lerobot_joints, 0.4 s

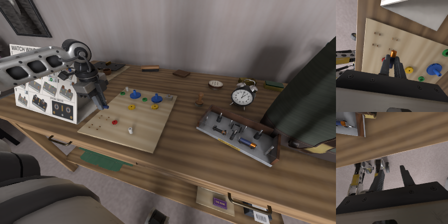R joints 129 73 -109 124 109 -98 42, 329 -291 946, 0 0 -100, 16 -99 0, 44. L joints 115 92 -109 107 -89 96 -60, 343 465 865, 1 0 -100, 97 25 1, 13. Torso joints 291. Base. Head 27 41. Camera 115 38 1173, 67 34 -66, 45 -89 0
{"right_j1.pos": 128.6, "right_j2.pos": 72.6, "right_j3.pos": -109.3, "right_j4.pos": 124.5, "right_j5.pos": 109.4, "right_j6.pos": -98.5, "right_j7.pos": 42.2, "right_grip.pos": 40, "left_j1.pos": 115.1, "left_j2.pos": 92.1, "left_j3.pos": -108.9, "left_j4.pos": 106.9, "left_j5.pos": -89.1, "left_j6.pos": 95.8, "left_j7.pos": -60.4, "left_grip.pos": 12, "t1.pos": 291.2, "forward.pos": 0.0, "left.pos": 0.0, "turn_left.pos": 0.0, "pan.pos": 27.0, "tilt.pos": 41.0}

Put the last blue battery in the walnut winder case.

{"right_j1.pos": 128.7, "right_j2.pos": 72.6, "right_j3.pos": -109.3, "right_j4.pos": 124.5, "right_j5.pos": 109.4, "right_j6.pos": -98.5, "right_j7.pos": 42.2, "right_grip.pos": 40, "left_j1.pos": 112.9, "left_j2.pos": 81.4, "left_j3.pos": -106.4, "left_j4.pos": 112.5, "left_j5.pos": -84.6, "left_j6.pos": 93.9, "left_j7.pos": -15.8, "left_grip.pos": 0, "t1.pos": 291.2, "forward.pos": 0.0, "left.pos": 0.0, "turn_left.pos": 0.0, "pan.pos": 26.9, "tilt.pos": 41.0}
